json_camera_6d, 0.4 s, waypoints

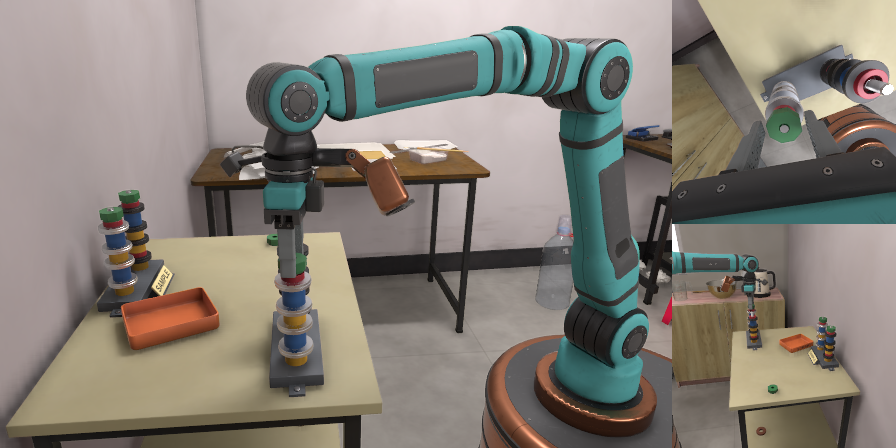R -62 50 719, 0 94 35, 10 -35 93, 51. Camera 489, -1 -94 -35
{"arm": {"position": [-0.062, 0.050, 0.719], "rotation": [-0.995, -0.032, 0.098, 0.103, -0.352, 0.930], "gripper": 0.051}}

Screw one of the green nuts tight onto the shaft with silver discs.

{"arm": {"position": [-0.062, 0.050, 0.720], "rotation": [-0.994, -0.033, 0.101, 0.106, -0.352, 0.930], "gripper": 0.028}}
